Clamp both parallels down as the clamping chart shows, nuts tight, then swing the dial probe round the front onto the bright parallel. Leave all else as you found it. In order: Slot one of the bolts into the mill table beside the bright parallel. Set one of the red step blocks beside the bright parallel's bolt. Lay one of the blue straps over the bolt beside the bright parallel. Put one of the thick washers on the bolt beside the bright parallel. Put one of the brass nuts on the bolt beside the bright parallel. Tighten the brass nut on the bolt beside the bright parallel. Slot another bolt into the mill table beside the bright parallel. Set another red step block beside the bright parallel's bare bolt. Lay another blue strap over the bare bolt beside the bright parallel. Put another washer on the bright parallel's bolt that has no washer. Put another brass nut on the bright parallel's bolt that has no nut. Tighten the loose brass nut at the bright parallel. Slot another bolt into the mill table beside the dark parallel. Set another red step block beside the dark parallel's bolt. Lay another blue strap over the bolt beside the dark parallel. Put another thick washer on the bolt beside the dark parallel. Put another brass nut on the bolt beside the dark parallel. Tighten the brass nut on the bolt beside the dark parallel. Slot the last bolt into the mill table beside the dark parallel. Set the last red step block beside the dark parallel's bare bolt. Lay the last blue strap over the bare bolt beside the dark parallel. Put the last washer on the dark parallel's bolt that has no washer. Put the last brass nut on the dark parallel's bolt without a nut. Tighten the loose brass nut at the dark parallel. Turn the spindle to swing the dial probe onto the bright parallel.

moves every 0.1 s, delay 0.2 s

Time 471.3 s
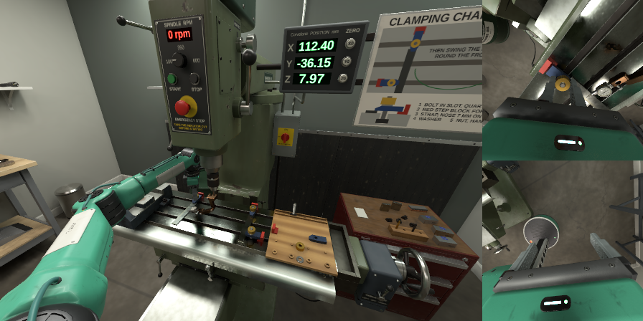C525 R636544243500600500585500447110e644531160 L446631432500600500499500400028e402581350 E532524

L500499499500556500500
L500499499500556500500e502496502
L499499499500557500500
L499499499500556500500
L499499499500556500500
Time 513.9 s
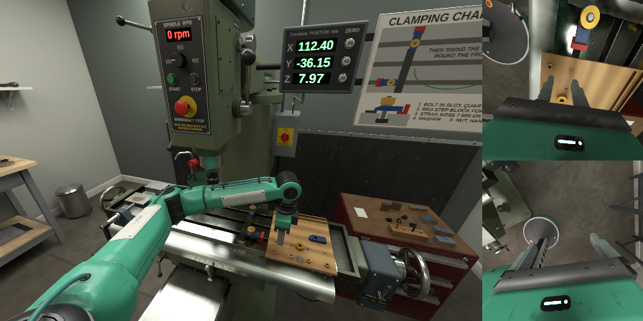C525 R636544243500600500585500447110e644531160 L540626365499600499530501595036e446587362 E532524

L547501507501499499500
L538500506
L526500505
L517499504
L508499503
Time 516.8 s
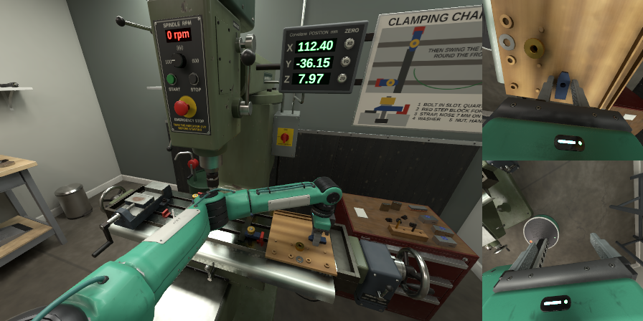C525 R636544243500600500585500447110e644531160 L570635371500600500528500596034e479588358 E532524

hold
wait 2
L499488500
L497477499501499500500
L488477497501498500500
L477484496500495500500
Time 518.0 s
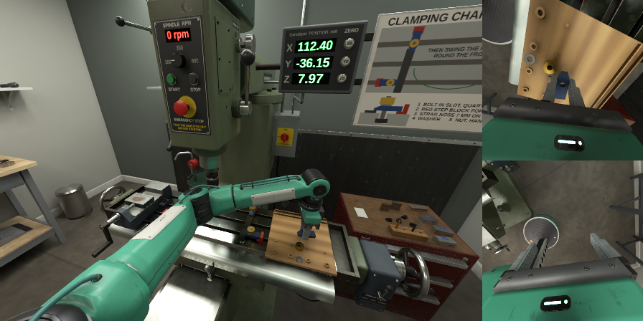C525 R636544243500600500585500447110e643531160 L555626368500600501506499600024e464587361 E532524

L434498489500465500500e437494496
L434499489499465500500e434490492
L433499490499465500500e435491487
L433499493499464500500e435493481
L433499496499464500500e435491476
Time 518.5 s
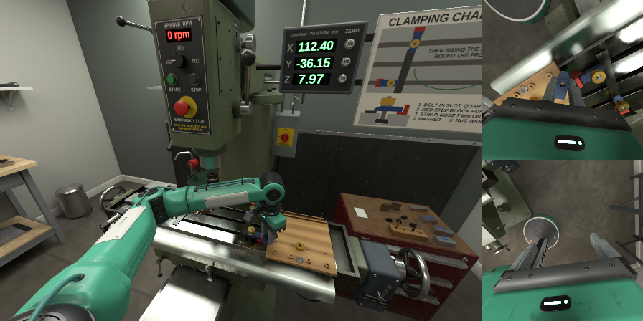C525 R636544243500600500585500447110e644531160 L518625362500600501440499580024e423586358 E532524

L433499500499465500500e438485472
L433499504499465500500
L434498509500464500500
L435498512500465500500
L436498515500466500500
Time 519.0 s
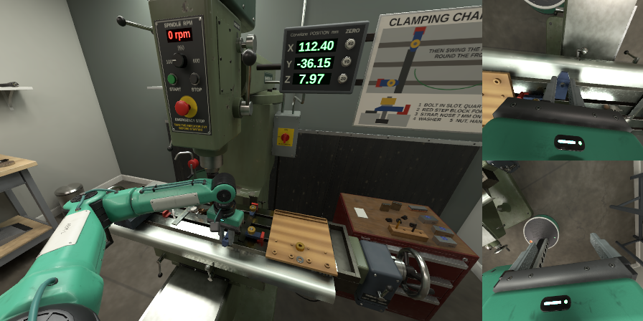C525 R636544243500600500585500447110e644531160 L486625362500600500405500532024e395580345 E532524

L436498517500465500500
L437498519500465500500
L438498520500465500500
L438498521501465500500
L440498523501466500500
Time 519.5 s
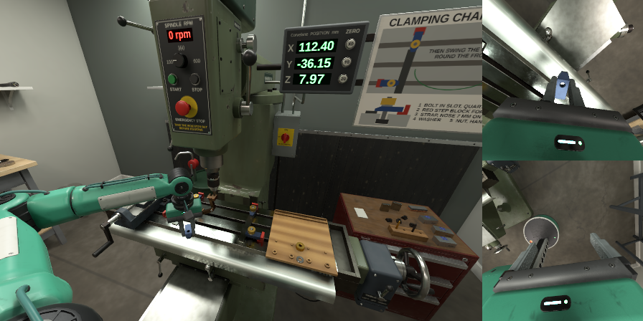C524 R636544243500600500585500447110e644531161 L448625372500600500409500460024e369564320 E532524

L449498530500468500500
L461499537500470500500
L479499539500474501500
L494499537500478501500
L503498530501484500500
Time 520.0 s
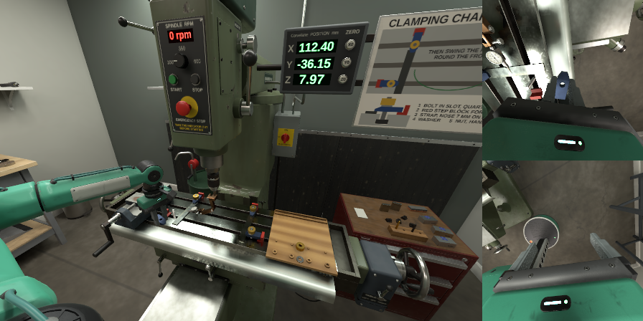C524 R636544244500600500585500447110e645531161 L423624386501600500444500417024e365560314 E532524

L505498520501489500500
L504498509501494500500
hold
hold
hold
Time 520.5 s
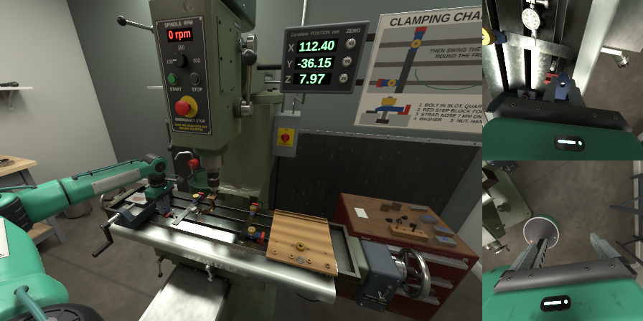C525 R636544243500600500585500447110e644531160 L421624400500600500470500405024e370566322 E532524

hold
hold
L501498499
L502498498
hold
hold
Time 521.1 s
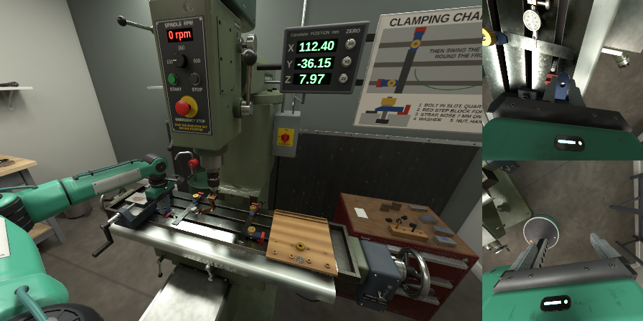C525 R636544243500600500585500447110e644531161 L422624400500600500470500405024e371566322 E532524

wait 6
L501499499
L503499500
L504499502
L504499502
L504499502
L504499502500501501500
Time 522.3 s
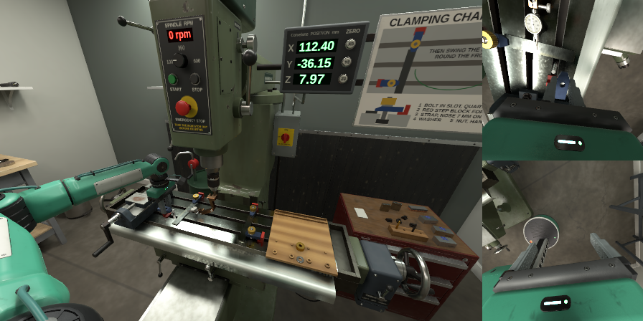C524 R636544243500600500585500447110e644531161 L423625401500600500470500405024e371567324 E532524

L504499501
L505499501500500500500
L505499502
L504499502
L504499502
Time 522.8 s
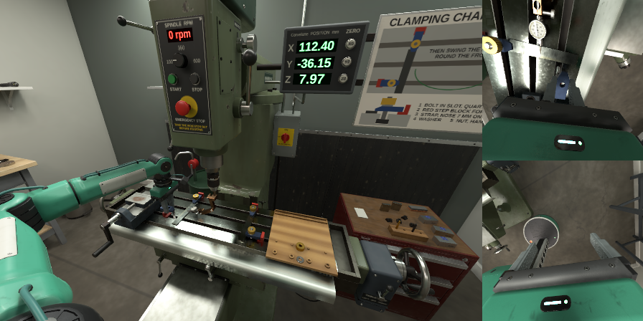C525 R636544243500600500585500447110e644531161 L426625402500600500469500405024e373568325 E532524

L504499502
L504500501
L504500501
L503501501
L501501500
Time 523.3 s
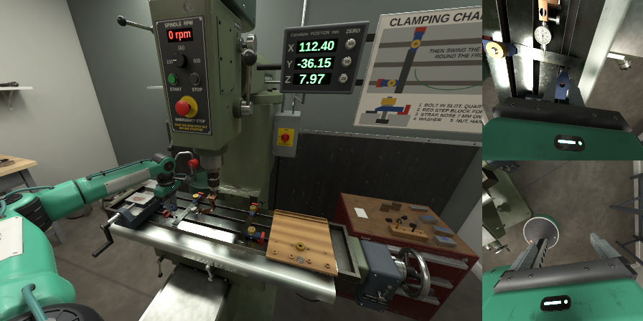C525 R636544243500600500585500447110e644531160 L428625404500600500469500405024e375570328 E532524

L499501499
L499500499
L499500499
L499500499
L499501499
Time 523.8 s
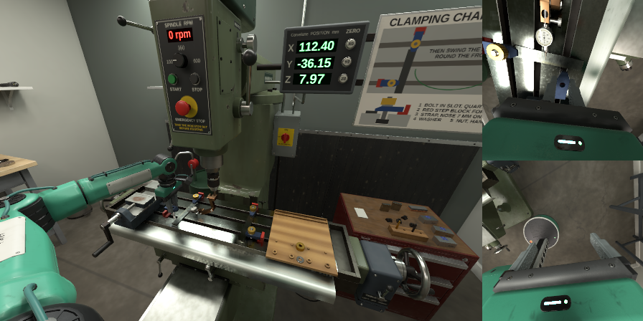C525 R636544243500600500585500447110e644531160 L428627404500600500469500405024e375570328 E532524

L499501499
L500502499
L501503498
L501504498
L500504499
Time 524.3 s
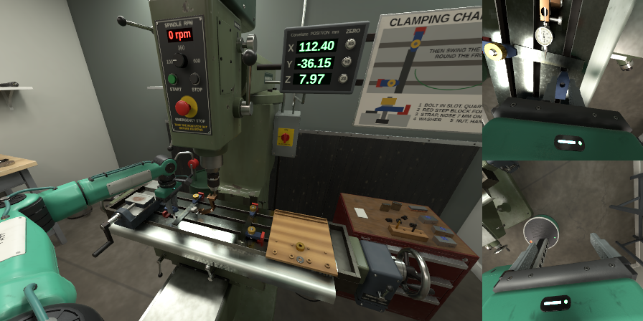C525 R636544243500600500585500447110e644531161 L428628404500600500469500405024e375570328 E532524

L500504499
L500504499
L500504499
L499504499
L499504499
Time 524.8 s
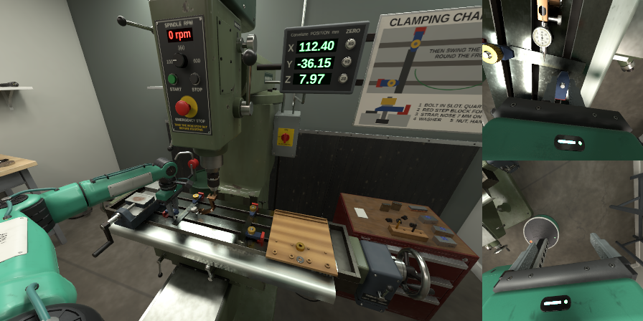C525 R636544243500600500585500447110e644531160 L428631404500600500469500405024e375571328 E532524

L500504499
L500504498500501500500
L500504498
L500504499
L500504499
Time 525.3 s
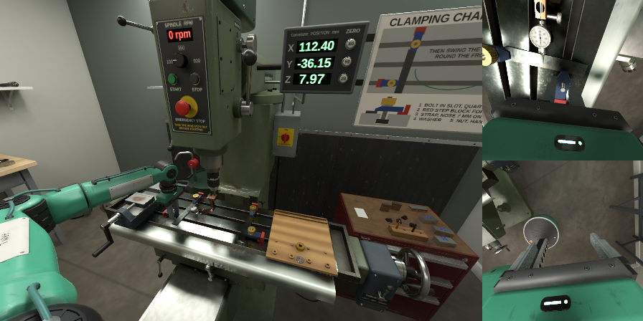C525 R636544243500600500585500447110e644531160 L428634404500600500468500405024e375571328 E532524

L500503499
L500499499
hold
hold
hold
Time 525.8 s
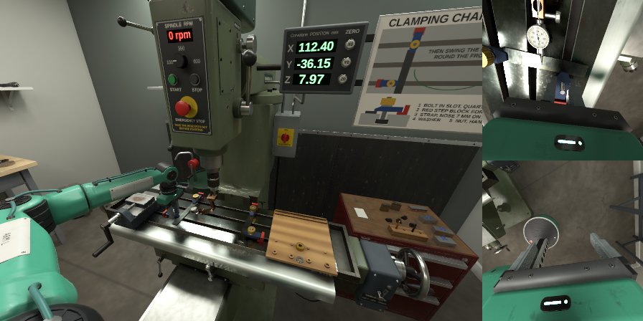C524 R636544244500600500585500447110e644531161 L428635404500600500468500405024e375572329 E532524

hold
hold
L500499499500500500510
hold
hold
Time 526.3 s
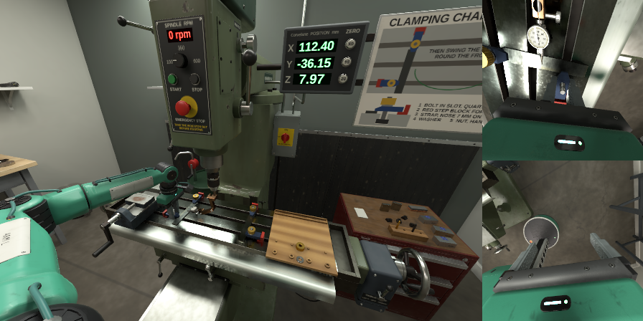C524 R636544243500600500585500447110e644531161 L428635404500600500468500405024e375572329 E532524

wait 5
L499499499
hold
hold
L500487498
L500476498
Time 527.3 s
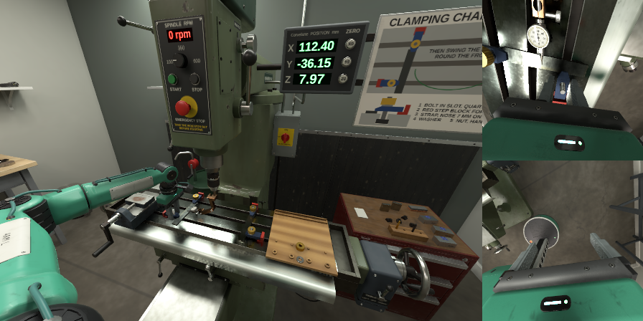C524 R636544243500600500585500447110e644531161 L428635404500600500468500405034e375572328 E532524

L499472496
L498475491
L494483480500501500500
L491493468500503500500
L491499460500504500500
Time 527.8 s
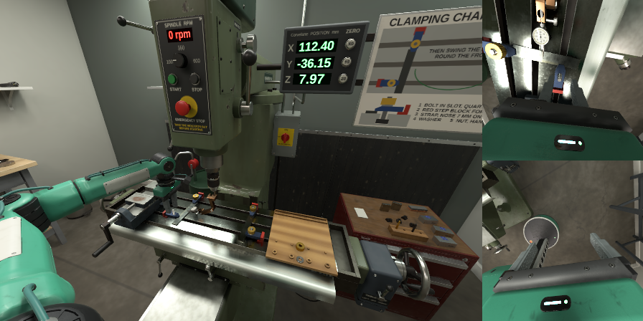C525 R636544243500600500585500447110e644531160 L428624402500600500468500405034e374569327 E532524

L497500457500504500500
L513500459500505500500
L530500463500505500500
L546501469499505500500
L555501475499506500500
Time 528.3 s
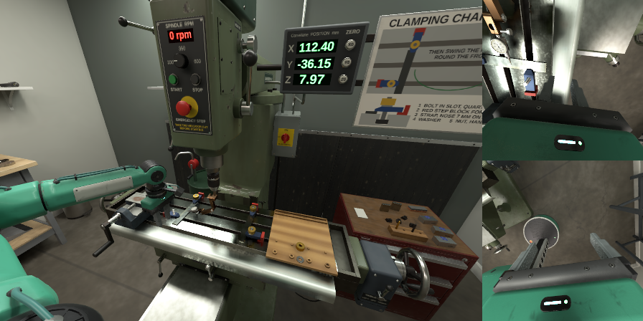C524 R636544244500600500585500447110e645531161 L431624379499600501460500408034e366559315 E532524

L560501478500506499500
L560500479500506499500
L560500479500506500500e532528538
L560500480500506500500e539529539
L561500482500506500500e545530539
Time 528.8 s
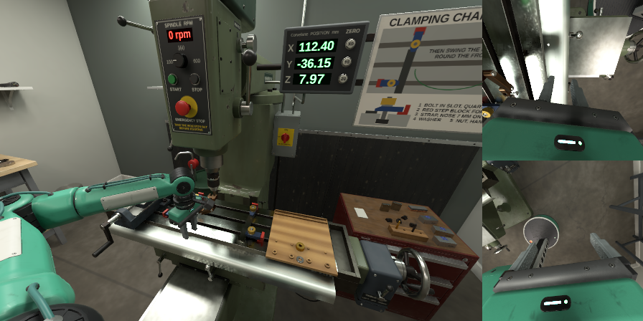C524 R636544244500600500585500447110e644531161 L460624368500600500451500413034e374570327 E532524

L561502482499506499500e551529537
L561501484500507499500e555526534
L561500486500506500500e560522532
L562501487500506500500
L562501488500506499497
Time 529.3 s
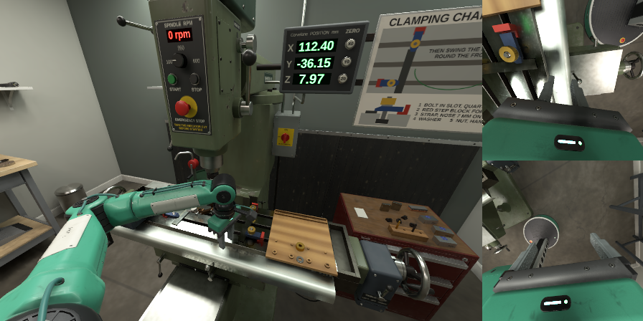C524 R636544243500600500585500447110e644531161 L496625358499600500440499420034e406587350 E532524

L562501490500506499500e564508519
L561500491501506500500e562496517
L559500492501506500500e561496512
L555500493500506499500e555498507
L547501494500505499500e547500503
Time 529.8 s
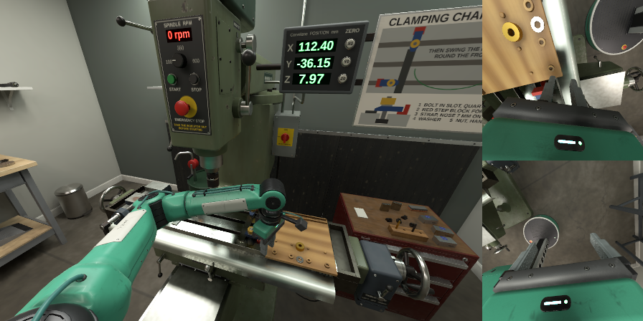C525 R636544243500600500585500447110e644531160 L527626354499600500432499427031e433590359 E532524

L538500495501504499500
L526500496500503499500
L517500498500502499500
L508500499
L503499499
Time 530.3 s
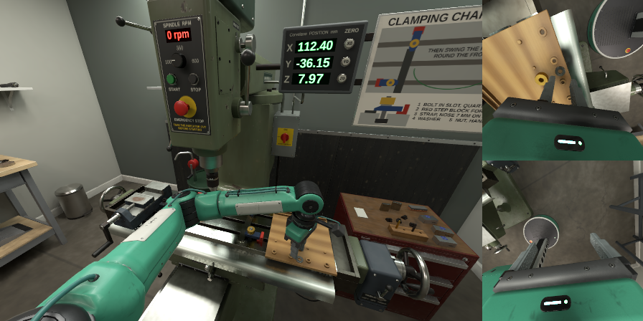C524 R636544243500600500585500447110e644531160 L548627351499600500426499432031e457590361 E532524

hold
L499499500
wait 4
L497500500
hold
L498499500
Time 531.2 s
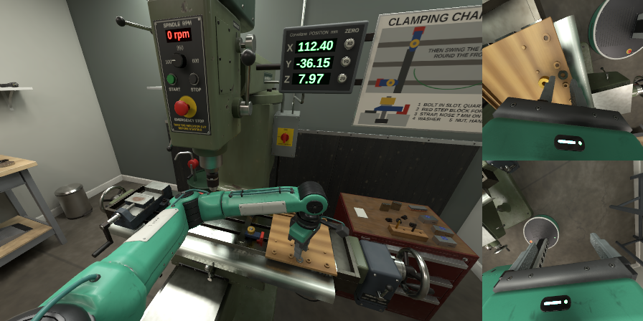C524 R636544243500600500585500447110e644531160 L550627351500600500426500432031e460590361 E532524

hold
hold
L499508499
L500516499
L500518499
L499513500
